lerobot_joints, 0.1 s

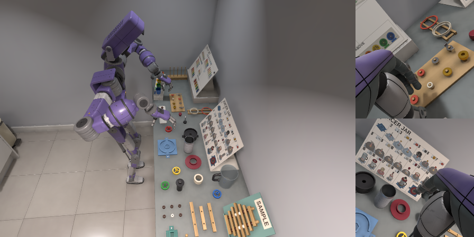R joints 111 110 -82 134 -95 74 -155, 292 -390 1193, 0 0 -100, 100 0 0, 96, tips 15 -12 123, 21 106 124, 4 106 125, -13 107 122. L joints 54 72 -77 136 25 -63 70, 342 206 968, 0 0 -100, -99 13 0, 29, tips 15 -24 125, 23 -69 125, 6 -69 125, -10 -40 66. Torso joints 538. Base. Camera 267 -1187 2070, 9 69 -72, 100 -9 4
{"right_j1.pos": 110.5, "right_j2.pos": 109.9, "right_j3.pos": -82.1, "right_j4.pos": 133.8, "right_j5.pos": -94.7, "right_j6.pos": 73.7, "right_j7.pos": -154.8, "right_grip.pos": 100, "right_thumb_x.pos": 15.0, "right_thumb_y.pos": -12.0, "right_thumb_z.pos": 123.1, "right_index_x.pos": 21.1, "right_index_y.pos": 105.6, "right_index_z.pos": 124.2, "right_middle_x.pos": 4.0, "right_middle_y.pos": 106.3, "right_middle_z.pos": 125.3, "right_ring_x.pos": -12.5, "right_ring_y.pos": 106.7, "right_ring_z.pos": 121.6, "left_j1.pos": 53.8, "left_j2.pos": 71.6, "left_j3.pos": -77.2, "left_j4.pos": 135.9, "left_j5.pos": 24.6, "left_j6.pos": -63.0, "left_j7.pos": 69.8, "left_grip.pos": 31, "left_thumb_x.pos": 14.8, "left_thumb_y.pos": -24.4, "left_thumb_z.pos": 124.7, "left_index_x.pos": 23.5, "left_index_y.pos": -68.9, "left_index_z.pos": 125.3, "left_middle_x.pos": 5.9, "left_middle_y.pos": -68.8, "left_middle_z.pos": 124.9, "left_ring_x.pos": -9.7, "left_ring_y.pos": -40.4, "left_ring_z.pos": 66.0, "t1.pos": 537.9, "forward.pos": 0.0, "left.pos": 0.0, "turn_left.pos": 0.0}

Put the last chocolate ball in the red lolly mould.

{"right_j1.pos": 110.4, "right_j2.pos": 109.8, "right_j3.pos": -82.3, "right_j4.pos": 133.8, "right_j5.pos": -94.8, "right_j6.pos": 73.6, "right_j7.pos": -154.8, "right_grip.pos": 100, "right_thumb_x.pos": 14.9, "right_thumb_y.pos": -12.0, "right_thumb_z.pos": 123.1, "right_index_x.pos": 21.1, "right_index_y.pos": 105.6, "right_index_z.pos": 124.2, "right_middle_x.pos": 3.9, "right_middle_y.pos": 106.3, "right_middle_z.pos": 125.3, "right_ring_x.pos": -12.6, "right_ring_y.pos": 106.7, "right_ring_z.pos": 121.6, "left_j1.pos": 51.5, "left_j2.pos": 61.9, "left_j3.pos": -78.3, "left_j4.pos": 136.9, "left_j5.pos": 19.0, "left_j6.pos": -72.1, "left_j7.pos": 73.2, "left_grip.pos": 31, "left_thumb_x.pos": 15.3, "left_thumb_y.pos": -24.1, "left_thumb_z.pos": 124.7, "left_index_x.pos": 23.5, "left_index_y.pos": -68.9, "left_index_z.pos": 125.3, "left_middle_x.pos": 5.9, "left_middle_y.pos": -68.9, "left_middle_z.pos": 124.9, "left_ring_x.pos": -9.7, "left_ring_y.pos": -40.4, "left_ring_z.pos": 66.1, "t1.pos": 538.4, "forward.pos": 0.1, "left.pos": 0.1, "turn_left.pos": 0.0}
